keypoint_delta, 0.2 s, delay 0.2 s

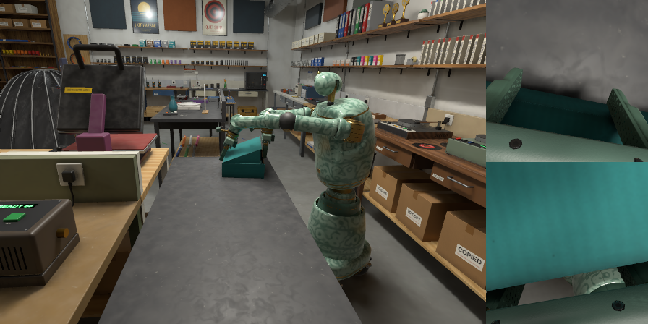R 128 455 1501, -6 100 1, 2 -1 100, 80. L -109 476 1513, -42 91 2, 3 0 100, 91. Base. Camera 1349, 1 32 95, 100 -2 0

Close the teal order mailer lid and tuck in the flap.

R488500500499500505498500496 L500500500501501505501501496
